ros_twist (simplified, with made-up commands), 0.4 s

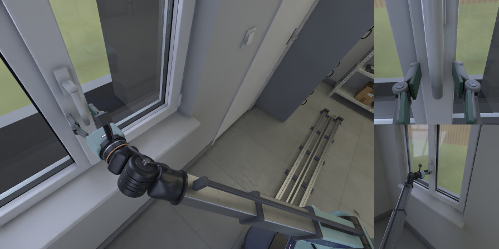R 937 518 1227, 100 -1 0, -1 -100 0, 44. Base. Camera 566 611 1622, 33 -55 -77, -73 -66 16

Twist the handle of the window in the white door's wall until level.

twist: {linear: {x: 0.000, y: 0.000, z: 0.000}, angular: {x: 0.00, y: 0.00, z: 0.01}}
gripper: {position: 0.004}
cmd_vel: {linear: {x: 0.000, y: 0.000}, angular: {z: 0.000}}
